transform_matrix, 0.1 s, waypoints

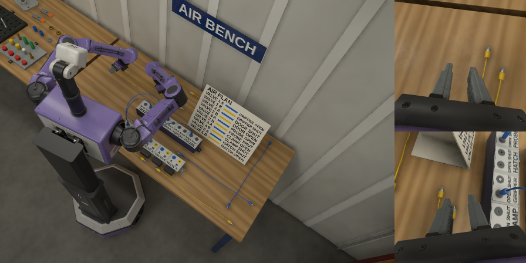R 516 -216 121, -13 -62 -77, -96 -13 26, 30. L 536 193 112, -13 57 -81, 97 -9 -22, 30. Base. Camera -434 -659 1657, 47 12 -87, 43 -90 11
right matrix: 0.264 -0.956 -0.129 0.516 -0.773 -0.130 -0.620 -0.216 0.576 0.263 -0.774 0.121; gripper: 0.030
left matrix: 0.195 0.972 -0.129 0.536 0.818 -0.089 0.568 0.193 0.541 -0.217 -0.813 0.112; gripper: 0.030
base: 0.000 0.000 0.000

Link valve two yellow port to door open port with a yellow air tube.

right matrix: 0.104 -0.988 -0.118 0.519 -0.703 0.011 -0.711 -0.206 0.704 0.157 -0.693 0.118
left matrix: 0.121 0.992 -0.020 0.572 0.733 -0.075 0.676 0.226 0.670 -0.097 -0.736 0.113
